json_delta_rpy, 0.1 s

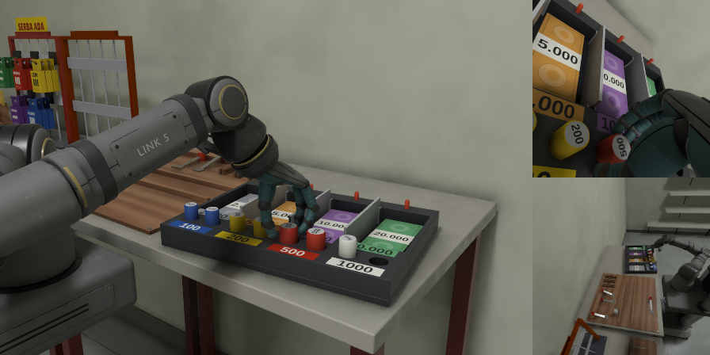R 296 -292 51, 0 0 -100, 92 -39 1, 31, tips 12 18 105, 18 61 106, 3 61 105. Base. Camera -235 -670 324, 76 59 -29, 61 -79 -1

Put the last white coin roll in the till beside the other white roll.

{"arm": {"position": {"x": 0.4, "y": 0.2, "z": 11.6}, "grip": 0.40, "thumb": {"thumb_x": 0.1, "thumb_y": -2.4, "thumb_z": 0.0}, "middle": {"middle_x": 0.1, "middle_y": 1.4, "middle_z": 0.2}}}
